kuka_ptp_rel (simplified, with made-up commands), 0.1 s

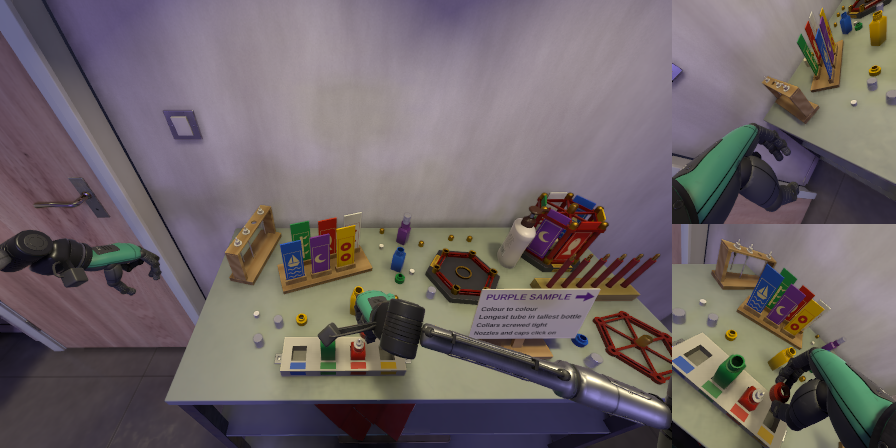R joints 33 42 -71 120 11 -75 66, 379 -64 943, 0 -1 -100, 99 14 0, 21, tips 15 28 124, 23 64 126, 6 64 125, -10 43 56, -22 41 51. L joints 40 73 -57 76 109 -41 -47, 484 459 968, 1 0 -100, -86 50 -1, 39, tips 15 -20 124, 24 -74 126, 6 -73 125, -10 -40 66, -21 -39 60. Torso joints 423. Base. Head 0 40. Camera 87 1 1491, 76 0 -65, 0 -100 0

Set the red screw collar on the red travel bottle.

R: PTP_REL {A1 -0.07, A2 -0.38, A3 -0.10, A4 -0.42, A5 -0.23, A6 0.07, A7 0.03}
R: GRIP(6.1)
L: PTP_REL {A1 -0.01, A2 -0.03, A3 0.02, A4 -0.08, A5 0.06, A6 -0.02, A7 -0.09}
L: GRIP(38.5)
